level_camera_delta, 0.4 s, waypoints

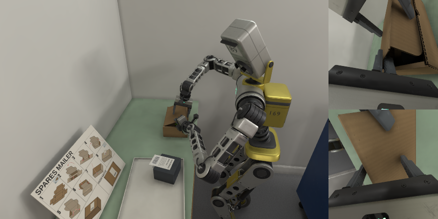R 75 746 1165, -20 98 2, -97 -20 16, 86. L 41 746 1087, -42 26 87, 38 92 -10, 6. Base. Camera 1641, -3 52 86, 100 5 0

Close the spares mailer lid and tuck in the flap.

R498504499500500501499 L503500499500501500520
